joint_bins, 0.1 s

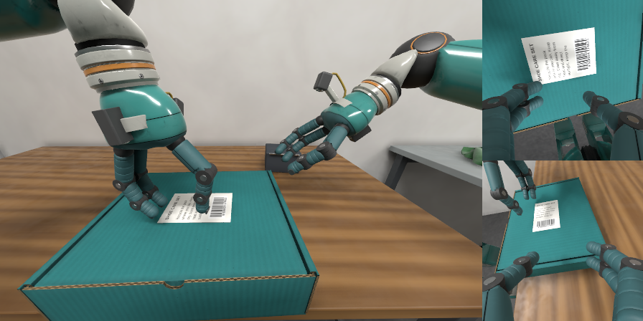R joints 50 46 -29 94 -81 77 -135, 475 -91 957, -3 75 -66, 99 -4 -10, 65, tips 0 -42 145, 12 40 147, -12 41 146. L joints 69 49 -55 118 -100 92 -22, 381 89 931, 3 -15 -99, -20 -97 14, 56, tips 0 37 145, 12 -36 147, -12 -35 146. Torso joints 484. Base. Head 0 24. Camera 201 0 1075, 91 0 -40, 0 -100 0

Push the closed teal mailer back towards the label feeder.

125 133 131 130 132 130 126 133 128 128 128 128 128 128 128 128 128 125 137 129 136 129 127 119 112 128 128 128 128 128 128 128 128 128 128 128 128 128 128 128
